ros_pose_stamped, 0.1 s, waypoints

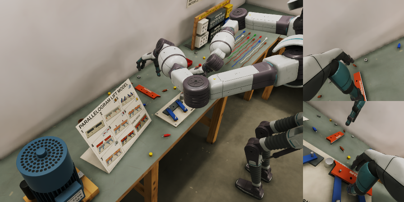R 595 174 55, -1 1 -100, 100 -2 -1, 62, tips 21 17 153, 34 99 155, 9 99 154. L 843 327 155, 1 0 -100, -99 -13 -1, 119, tips 22 11 153, 34 -126 155, 9 -129 155. Base. Camera -5 1363 1085, 47 -58 -67, -78 -63 0
right_pose: {position: {x: 0.5955, y: 0.1738, z: 0.0548}, orientation: {x: -0.715, y: -0.699, z: 0.000, w: 0.005}}
right_gripper: {position: 0.0618}
right_thumb: {thumb_x: 0.0212, thumb_y: 0.0168, thumb_z: 0.1533}
right_index: {index_x: 0.0338, index_y: 0.0987, index_z: 0.1545}
right_middle: {middle_x: 0.0094, middle_y: 0.0992, middle_z: 0.1544}
left_pose: {position: {x: 0.8426, y: 0.3274, z: 0.1547}, orientation: {x: -0.751, y: 0.660, z: -0.003, w: 0.003}}
left_gripper: {position: 0.1185}
left_thumb: {thumb_x: 0.0215, thumb_y: 0.0113, thumb_z: 0.1525}
left_index: {index_x: 0.0338, index_y: -0.1265, index_z: 0.1548}
left_middle: {middle_x: 0.0090, middle_y: -0.1288, middle_z: 0.1545}
base: {forward: 0.0000, left: 0.0000, turn_left: 0.000}

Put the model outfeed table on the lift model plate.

right_pose: {position: {x: 0.5957, y: 0.1629, z: 0.0858}, orientation: {x: -0.716, y: -0.699, z: -0.005, w: 0.005}}
right_gripper: {position: 0.0630}
right_thumb: {thumb_x: 0.0214, thumb_y: 0.0163, thumb_z: 0.1533}
right_index: {index_x: 0.0338, index_y: 0.1003, index_z: 0.1545}
right_middle: {middle_x: 0.0094, middle_y: 0.1001, middle_z: 0.1544}
left_pose: {position: {x: 0.8393, y: 0.3371, z: 0.1410}, orientation: {x: -0.657, y: 0.754, z: -0.002, w: -0.001}}
left_gripper: {position: 0.0936}
left_thumb: {thumb_x: 0.0216, thumb_y: -0.0043, thumb_z: 0.1532}
left_index: {index_x: 0.0336, index_y: -0.1161, index_z: 0.1548}
left_middle: {middle_x: 0.0090, middle_y: -0.1153, middle_z: 0.1545}
base: {forward: 0.0002, left: 0.0000, turn_left: 0.000}
